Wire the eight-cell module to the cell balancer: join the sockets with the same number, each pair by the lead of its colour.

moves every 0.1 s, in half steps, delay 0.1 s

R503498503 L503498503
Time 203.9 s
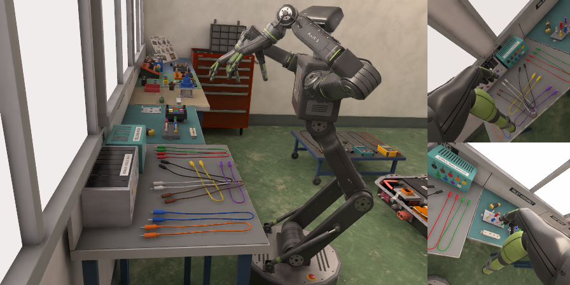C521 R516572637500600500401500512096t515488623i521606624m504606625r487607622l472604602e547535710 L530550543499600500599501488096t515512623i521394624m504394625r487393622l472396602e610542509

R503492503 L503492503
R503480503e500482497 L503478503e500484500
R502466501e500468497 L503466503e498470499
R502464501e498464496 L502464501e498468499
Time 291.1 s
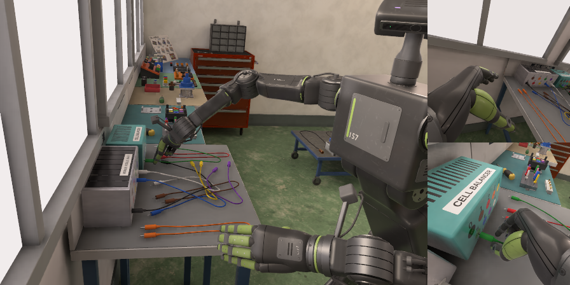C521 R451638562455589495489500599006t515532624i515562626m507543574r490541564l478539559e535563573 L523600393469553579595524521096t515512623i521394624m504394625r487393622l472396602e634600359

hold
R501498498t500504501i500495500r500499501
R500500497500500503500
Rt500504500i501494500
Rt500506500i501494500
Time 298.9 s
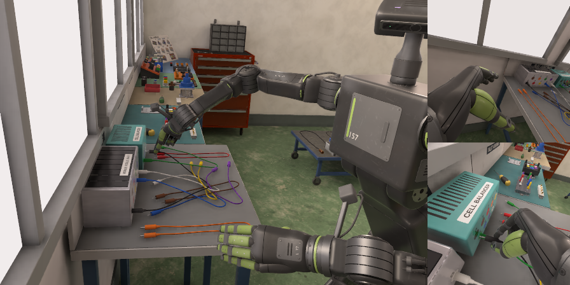C521 R452626557455589496492500600001t515535625i517557626m507544564r490541557l478541552e536558574 L522600393469553579595524521096t515512623i521394624m504394625r487393622l472396602e634600359

hold
Rr500501499
hold
hold
R496496499501506493500
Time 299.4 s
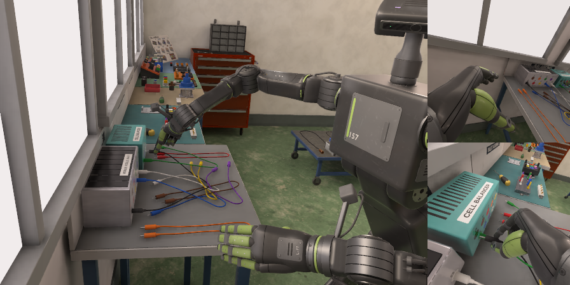C521 R453626557455589496492500600001t515535625i517557626m507545563r490542556l478542551e536558574 L523600393469553579595524521096t515512623i521394624m504394625r487393622l472396602e634600359

R489496498502514489500
R487496497502512491500
R490498497
R496496499500500500500
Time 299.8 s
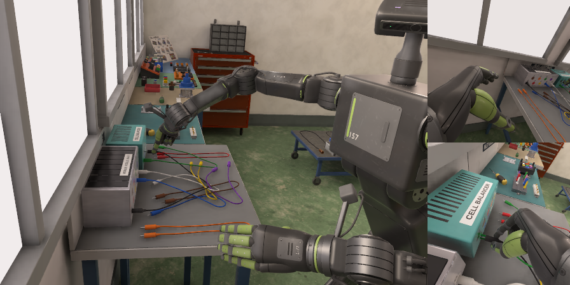C521 R450626557460592500499500600001t515535625i517557626m507545563r490542556l478542551e532558568 L522600393469553579595524521096t515512623i521394624m504394625r487393622l472396602e634600359

hold
hold
hold
R498498499t502511497i501489496r500501500
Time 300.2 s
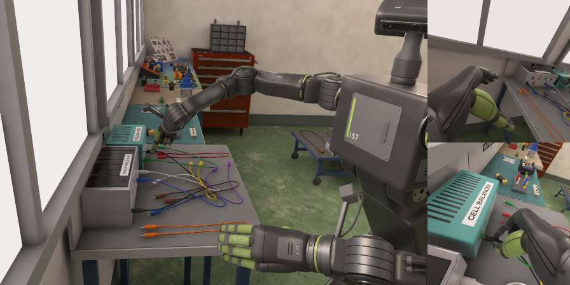C521 R450626557460592500499500600001t515535625i517557626m507545563r490542556l478542551e532558568 L523600393469553579595524521096t515512623i521394624m504394625r487393622l472396602e634600359

Rt502512497i501488496
R497496497
R497496497t503515495i502486495
R494498498t503517494i503484493
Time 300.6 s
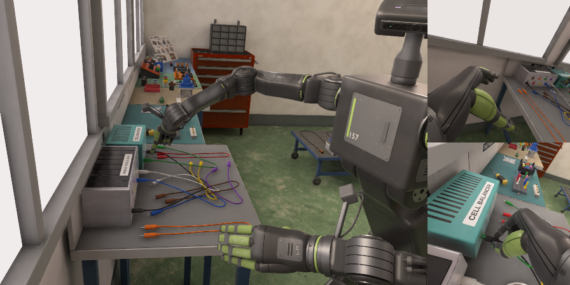C521 R449626556460592500499500600001t515535625i516557626m507545563r490543556l478542551e531559567 L523600393469553579595524521096t515512623i521394624m504394625r487393622l472396602e634600359

R494498498t504518493i504481492
R493496496t504520492i504479491
R493496496t505522491i503477490
Rt505522491i501476489
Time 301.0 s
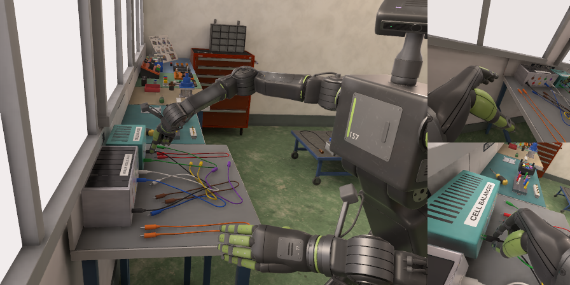C521 R448626556460592500499499600000t514537624i519557626m507545562r490543556l478542551e531559566 L523600393469553579595524521096t515512623i521394624m504394625r487393622l472396602e634600359

Rt506523491
hold
hold
hold
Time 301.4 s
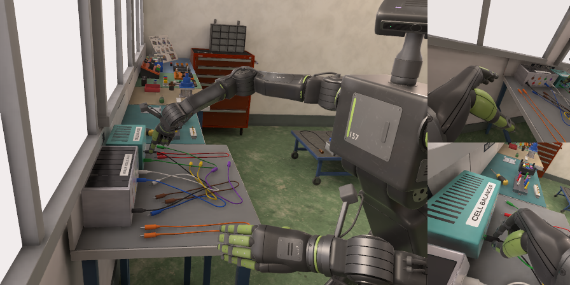C521 R448626556460592500499499600000t514537624i519557626m507545562r490543556l478542551e531559566 L523600393469553579595524521096t515512623i521394624m504394625r487393622l472396602e634600359

hold
hold
R503498497t505517494i501481492
R504498498t502506498i500494498
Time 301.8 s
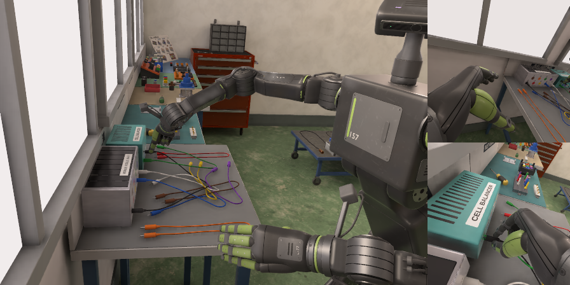C521 R448626556460592500499499600000t514537624i519557626m507545562r490543556l478542551e531559566 L523600393469553579595524521096t515512623i521394624m504394625r487393622l472396602e634600359

R510500501499494504500t499499500i499501500
R514502502499488507500t499497500i499503500
R519504506499486510500t499495500i500504500
R520504504499486510500
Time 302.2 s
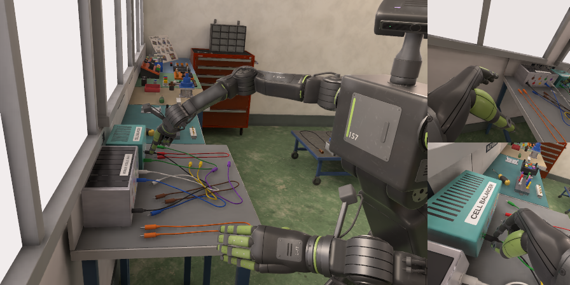C521 R449626556458591498495500600002t515535624i518559626m507545562r490543556l478542551e532559569 L522600393469553579595524521096t515512623i521394624m504394625r487393622l472396602e634600359

R513502503
R506500502t500500499i498501500m500499505r500498503l501498502
Rt500501500m500499506r500497504l500499503
R501498498i497500499m500501507r500498507l500499504
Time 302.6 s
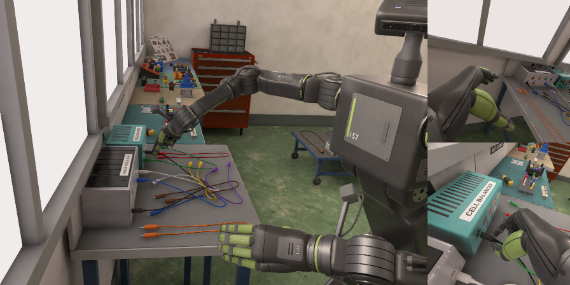C521 R452627557454589495489500599007t515531624i518562626m507544563r490543557l478542552e535559574 L523600393469553579595524521096t515512623i521394624m504394625r487393622l472396602e634600359

Rm500500506l500499503
R504498498t500505500i499494499m500500506r500500506l501498506
R504500498i500495500
Rt500505500r500500502
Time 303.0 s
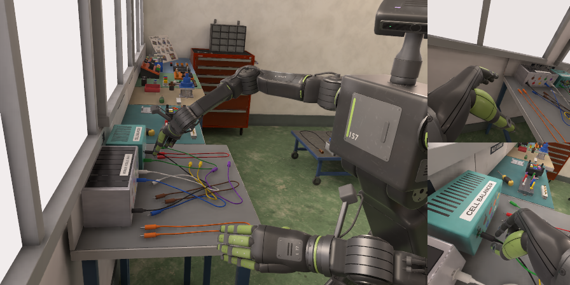C521 R451628556454589495489500599005t515533624i515561625m507544572r490540564l478540557e535559574 L522600393469553579595524521096t515512623i521394624m504394625r487393622l472396602e634600359

R501500498t500504500i500496500
R501498498t500504500i500495500
Rt501503499i501496499
Rt502510496i502490496m500500498r500500497l500500498
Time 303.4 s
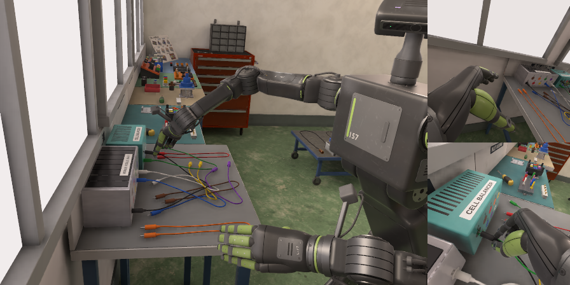C521 R452628556454589495489500599000t515537625i516557626m507544574r490540566l479539560e535559573 L523600393469553579595524521096t515512623i521394624m504394625r487393622l472396602e634600359

Rt502516494i503484493m500500497l501500497
R498496499t502518494i503482493m500500497r500500497
R497494497m500500497r500500497l501501497
R494492495t502518493i503481492m500500497r500500497
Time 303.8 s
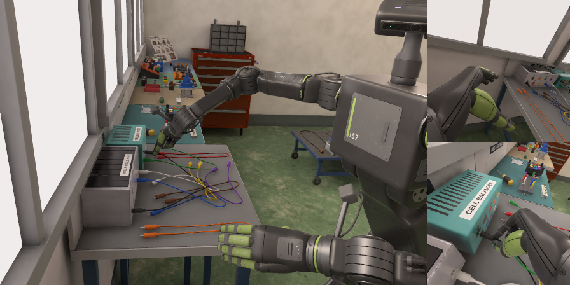C521 R452628556454589495489500599000t515539624i516555625m507544572r490540563l479539557e535559573 L523600393469553579595524521096t515512623i521394624m504394625r487393622l472396602e634600359

R491492492499498502500t503521491i504478490m500500497r500500497l500500498
R489492491t503524490i502475488m500500497r500500497l500500498
Rt501527488i498474487m500500497l500500498
Rt504527487i503472485m500500497r500501497l500501498
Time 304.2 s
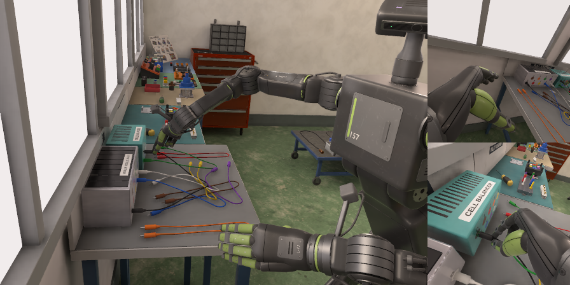C521 R451627557454589495489500599000t515539624i519555626m507544568r490540560l479539555e535559573 L523600393469553579595524521096t515512623i521394624m504394625r487393622l472396602e634600359

Rt505527487m500500497l500501498
Rm500500497
hold
Ri506472486m500501498r499501499l500501499
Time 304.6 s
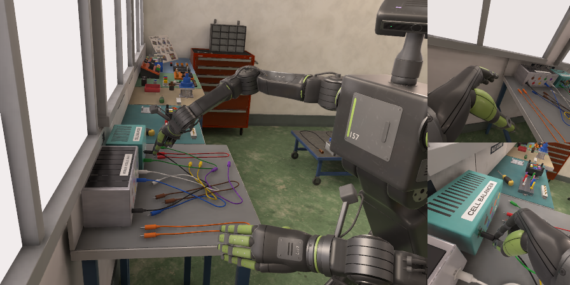C521 R451627556455589495489500599000t513540624i516555626m507544564r490541557l479541552e535559572 L523600393469553579595524521096t515512623i521394624m504394625r487393622l472396602e634600359

R494494492
R491490489
R488490490r500502499
R485492490499498502500
R484494489
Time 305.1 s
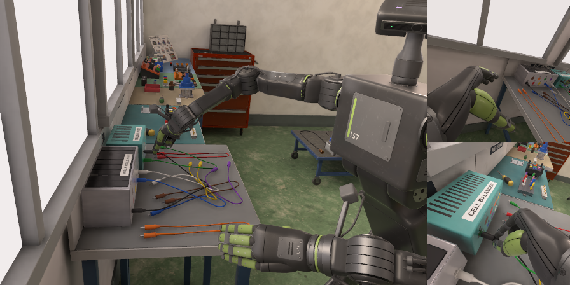C521 R451627556455589495489500599000t513540624i516556626m507545562r490543556l478542551e534559572 L523600393469553579595524521096t515512623i521394624m504394625r487393622l472396602e634600359

R482496487
hold
hold
hold
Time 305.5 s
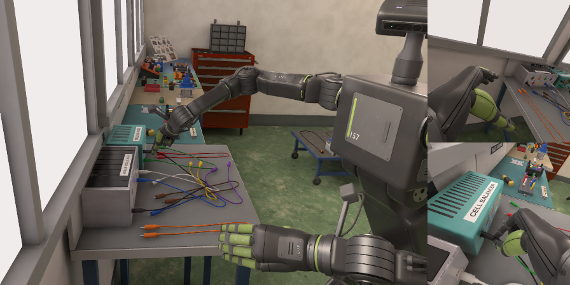C521 R450627556455589496490500599000t513541623i516556626m507545562r490543556l478542551e534559571 L523600393469553579595524521096t515512623i521394624m504394625r487393622l472396602e634600359

R498496493
R506494500t505521491i505476489m500500502r500499501l500500501
R511480499499496502500t503506497i502491496m500497504r500498504l501499503e511486518
R516464493499494502500t502494500i500504499m499499509r500499506l501498507e513480519 Le498500499
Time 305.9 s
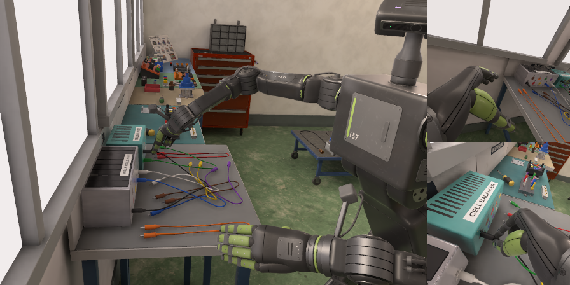C521 R450626556455589495489500599000t514540624i516556626m507545563r490543556l478541551e534559572 L522600393469553579595524521096t515512623i521394624m504394625r487393622l472396602e634600359

R526456464499486502500t501491501i499506500m500499506r500498508l500498504
R533464434500480500500
R531478411500478500500m500500502l500500502
R528492400501476498500m500500502r500500502
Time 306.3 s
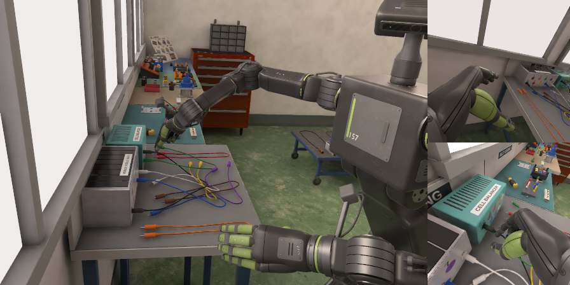C521 R455619546455589489478501598005t515533624i515561626m507544570r490540565l478539556e537555575 L523600393469553579595524521096t515512623i521394624m504394625r487393622l472396602e634600359

R527498397501476498500m500500502
R526498399500478500500m500500502l501500502
R528498400500478500500e476496461
R528498400500476500500m500500502e475494458
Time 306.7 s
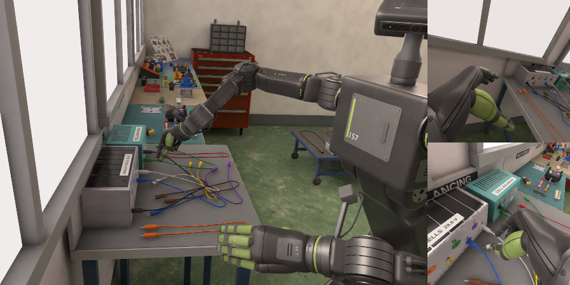C521 R461619524458589483462500592006t515531625i515562626m507543573r490540566l479539559e533555570 L522600393469553579595524521096t515512623i521394624m504394625r487393622l472396602e634600359

R528496400500476500500e477492456
R528498400500476500500
R525502403500478500500
R524506407498478499500
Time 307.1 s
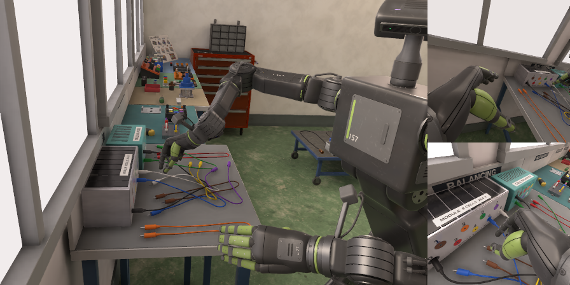C521 R467619502461589476446499584006t515531625i515562626m507543575r490540566l479539560e528554560 L523600393469553579595524521096t515512623i521394624m504394625r487393622l472396602e634601359

R518522423498482499500
R513540445499486502500
R508550470499492502500
R502552489500496500500
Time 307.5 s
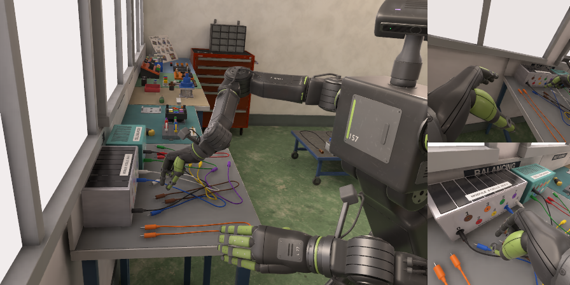C521 R470626486465589471436500577006t515531625i515562626m507543575r490540566l479539560e524557550 L523600393469553579595524521096t515512623i521394624m504394625r487393622l472396602e634600359

R498546499
R499538502
R500520500
hold
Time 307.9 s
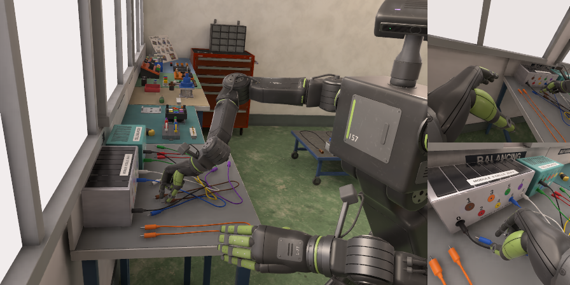C521 R470635485465589471435500576006t515531625i515562626m507543575r490540566l479539560e523562546 L523600393469553579595524521096t515512623i521394624m504394625r487393622l472396602e634600359

hold
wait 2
R502498504
hold
R502498504
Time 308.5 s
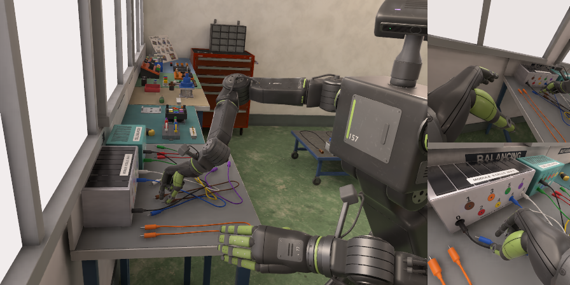C521 R470635486465589471436500576006t515531625i515562626m507543575r490540566l479539560e523563546 L523600393469553579595524521096t515512623i521394624m504394625r487393622l472396602e634600359

hold
hold
hold
R491504495
R482512490
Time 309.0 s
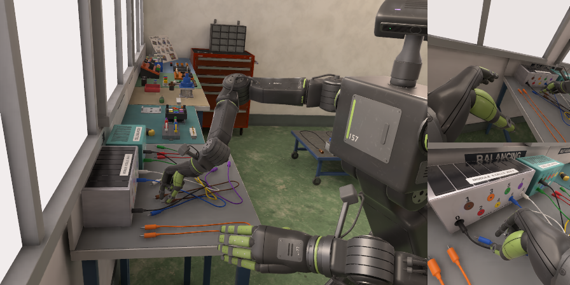C521 R470635486465589471435500576006t515531625i515562626m507543575r490540566l479539560e523563547 L523600393469553579595524521096t515512623i521394624m504394625r487393622l472396602e634600359

R482524487
R485530490
R491530495
R499524502
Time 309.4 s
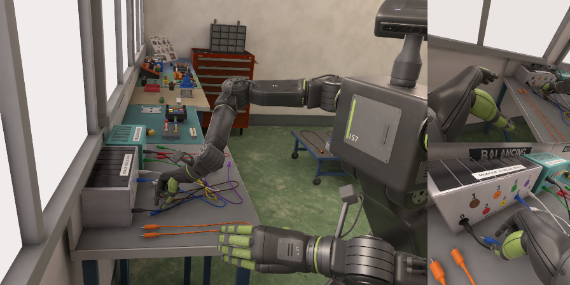C521 R466640483465589471435500576006t515531625i515562626m507543575r490540566l479539560e522566542 L523600393469553579595524521096t515512623i521394624m504394625r487393622l472396602e634600359

R503514503
hold
hold
hold
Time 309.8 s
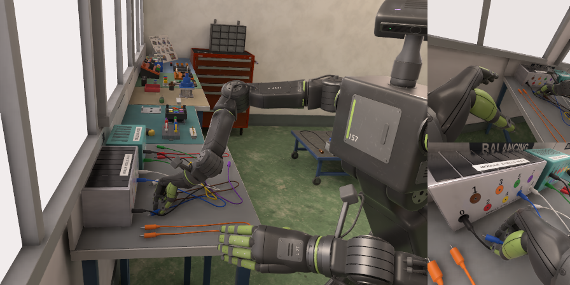C521 R465644483465589471435500576006t516532625i515562626m507543575r490540566l479539560e522568541 L523600393469553579595524521096t515512623i521394624m504394625r487393622l472396602e634600359

hold
R502504501498502499500t499505500i501493500
R502508501
R503506500500502500500t499505500i501493500
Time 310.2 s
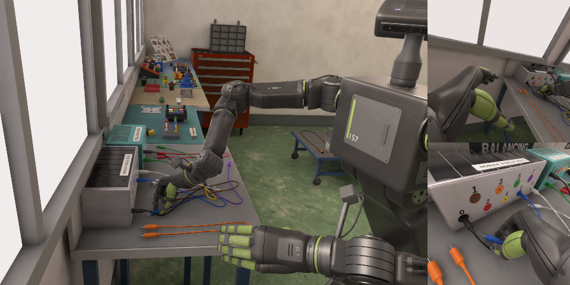C521 R465644483465589471436500577005t516533625i515561626m507543575r490540566l479539560e522568541 L523600393469553579595524521096t515512623i521394624m504394625r487393622l472396602e634600359

R503508500t500504499i501493498
Rt500512496i502485495m500500498r500500498l500500498
Rt501519493i503478491m500500497r500500497
R503506500t501522492i504477491m500500497l500500497
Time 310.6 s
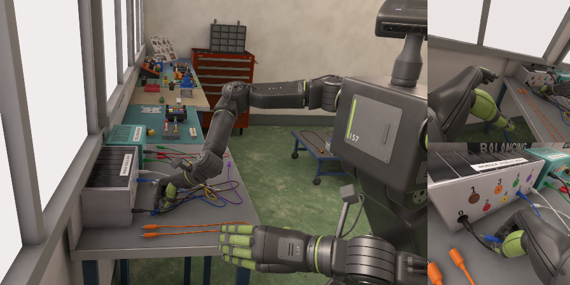C521 R465644483464589471437500578001t516535625i516558626m507543574r490540566l479539559e522568541 L523600393469553579595524521096t515512623i521394624m504394625r487393622l472396602e634600359

Rm500500497r500500497
R503504500m500500497r500500497l501501498
R506504502m500500497r500500497l501501498
R516500511e501492508
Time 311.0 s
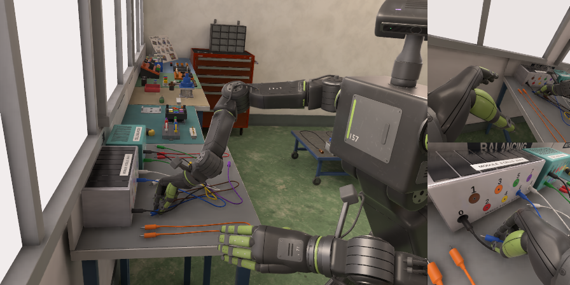C521 R465644483465589471437500578000t516536625i517557627m507544570r490540562l479540556e522568541 L523600393469553579595524521096t515512623i521394624m504394625r487393622l472396602e634600359

R527492523m500500497r500500497l500500498
R531474532500504500500
R523454535500510500500t502518494i502480492m500500497r500501497l500500498
R504452538500522500500t502512496i501486495m500500497l500501498
